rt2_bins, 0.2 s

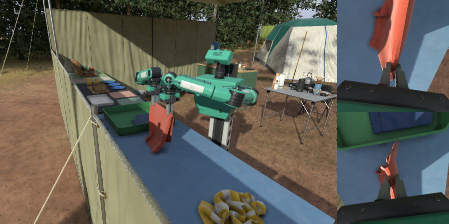R 536 -252 243, 0 1 -100, -91 42 1, 12. L 619 -74 241, -1 1 -100, -91 42 1, 11. Base. Camera 1581 569 670, -78 -53 -34, -57 82 3

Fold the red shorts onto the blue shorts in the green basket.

0 130 127 153 128 128 128 240 130 127 154 128 128 128 243 128 128 128
